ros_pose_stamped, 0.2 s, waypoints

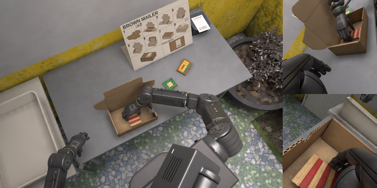R 445 -73 799, -8 2 -100, 24 97 0, 64, tips 12 1 104, 18 77 105, 3 77 106, -10 77 102, -23 74 92. L 444 218 934, 0 0 -100, -53 85 0, 79, tips 13 7 104, 17 -83 106, 3 -86 106, -10 -86 102, -23 -82 89. Base. Camera 145 100 2050, 28 -22 -93, -62 -78 0
right_pose: {position: {x: 0.4455, y: -0.0729, z: 0.7993}, orientation: {x: -0.121, y: -0.992, z: -0.006, w: 0.043}}
right_gripper: {position: 0.0636}
right_thumb: {thumb_x: 0.0122, thumb_y: 0.0008, thumb_z: 0.1043}
right_index: {index_x: 0.0177, index_y: 0.0770, index_z: 0.1053}
right_middle: {middle_x: 0.0035, middle_y: 0.0770, middle_z: 0.1055}
right_ring: {ring_x: -0.0104, ring_y: 0.0766, ring_z: 0.1018}
right_little: {little_x: -0.0233, little_y: 0.0739, little_z: 0.0920}
left_pose: {position: {x: 0.4435, y: 0.2180, z: 0.9336}, orientation: {x: 0.277, y: -0.961, z: 0.002, w: 0.001}}
left_gripper: {position: 0.0786}
left_thumb: {thumb_x: 0.0127, thumb_y: 0.0069, thumb_z: 0.1043}
left_index: {index_x: 0.0174, index_y: -0.0831, index_z: 0.1061}
left_middle: {middle_x: 0.0031, middle_y: -0.0856, middle_z: 0.1056}
left_ring: {ring_x: -0.0105, ring_y: -0.0858, ring_z: 0.1024}
left_little: {little_x: -0.0228, little_y: -0.0822, little_z: 0.0887}
base: {forward: 0.0000, left: 0.0000, turn_left: 0.000}

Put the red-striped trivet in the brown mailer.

right_pose: {position: {x: 0.4450, y: -0.0725, z: 0.8207}, orientation: {x: -0.122, y: -0.992, z: -0.006, w: 0.043}}
right_gripper: {position: 0.0672}
right_thumb: {thumb_x: 0.0122, thumb_y: -0.0012, thumb_z: 0.1043}
right_index: {index_x: 0.0177, index_y: 0.0790, index_z: 0.1053}
right_middle: {middle_x: 0.0035, middle_y: 0.0800, middle_z: 0.1055}
right_ring: {ring_x: -0.0104, ring_y: 0.0796, ring_z: 0.1018}
right_little: {little_x: -0.0233, little_y: 0.0759, little_z: 0.0910}
left_pose: {position: {x: 0.4433, y: 0.2178, z: 0.9337}, orientation: {x: 0.277, y: -0.961, z: 0.001, w: 0.001}}
left_gripper: {position: 0.0787}
left_thumb: {thumb_x: 0.0119, thumb_y: 0.0061, thumb_z: 0.1044}
left_index: {index_x: 0.0174, index_y: -0.0852, index_z: 0.1061}
left_middle: {middle_x: 0.0031, middle_y: -0.0858, middle_z: 0.1056}
left_ring: {ring_x: -0.0104, ring_y: -0.0863, ring_z: 0.1024}
left_little: {little_x: -0.0234, little_y: -0.0850, little_z: 0.0871}
base: {forward: -0.0001, left: -0.0001, turn_left: 0.000}
